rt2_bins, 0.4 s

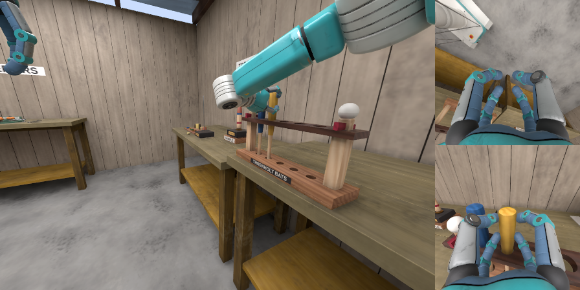R 681 -324 241, 45 -89 -10, -67 -26 -70, 38, tips 0 -27 123, 27 0 123, 0 25 123, -25 0 123. L 465 233 289, 3 -1 -100, -1 100 -1, 28, tips 0 20 123, 21 0 123, 0 -21 123, -21 0 123. Base. Head -12 15. Camera 169 -19 236, 94 -20 -26, -21 -98 0

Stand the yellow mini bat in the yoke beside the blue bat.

0 128 128 128 128 128 128 165 128 121 130 137 126 130 130 141 132 117 126 131 128 128 128 128 128 128 199 128 128 128 128 128 128 128 128 128 128 128 128 128 128 128 128 128
